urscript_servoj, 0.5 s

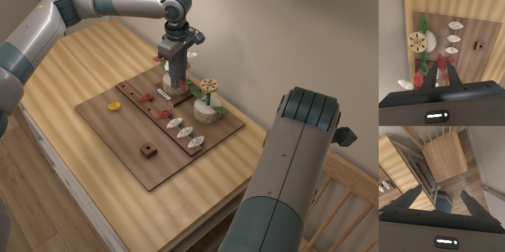R joints 109 5 -94 63 -72 96 -121, 681 29 277, 0 0 -100, 0 -100 0, 128. L joints 111 76 -104 98 96 -95 -18, 528 555 172, 0 0 -100, -64 -77 0, 30. Torso joints 621. Base. Camera 495 -268 862, 6 67 -74, 100 -8 0
servoj([1.8984, 0.0832, -1.6408, 1.1067, -1.2614, 1.6784, -2.1125]) # right
rq_move(0) # right
servoj([1.9369, 1.3216, -1.8154, 1.7044, 1.6745, -1.6664, -0.3113]) # left
rq_move(195) # left
set_torso([0.621])
set_base([0.000, 0.000, 0.0000])

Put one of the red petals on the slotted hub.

servoj([1.8989, 0.0835, -1.6404, 1.1083, -1.2609, 1.6784, -2.1111]) # right
servoj([1.9377, 1.2031, -1.8243, 1.5529, 1.6988, -1.6567, 0.4366]) # left
rq_move(215) # left
set_base([0.000, 0.000, -0.0002])
